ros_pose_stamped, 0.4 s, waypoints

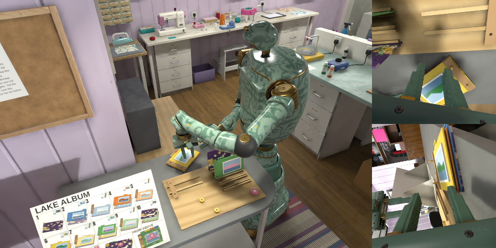R 410 88 57, 86 47 -18, -12 -15 -98, 42. L 497 241 129, -10 -1 -100, 99 -8 -10, 28. Base. Camera 566 1094 936, -7 -81 -59, -99 13 -7
right_pose: {position: {x: 0.4095, y: 0.0883, z: 0.0575}, orientation: {x: -0.675, y: 0.368, z: -0.346, w: 0.538}}
right_gripper: {position: 0.0424}
left_pose: {position: {x: 0.4966, y: 0.2412, z: 0.1294}, orientation: {x: -0.734, y: -0.677, z: 0.040, w: 0.030}}
left_gripper: {position: 0.0279}
base: {forward: 0.0000, left: 0.0000, turn_left: 0.000}

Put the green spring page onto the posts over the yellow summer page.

right_pose: {position: {x: 0.4094, y: 0.0884, z: 0.0575}, orientation: {x: -0.676, y: 0.363, z: -0.346, w: 0.540}}
left_pose: {position: {x: 0.4575, y: 0.2636, z: 0.1522}, orientation: {x: -0.861, y: -0.504, z: 0.058, w: 0.043}}
base: {forward: 0.0001, left: -0.0002, turn_left: 0.001}
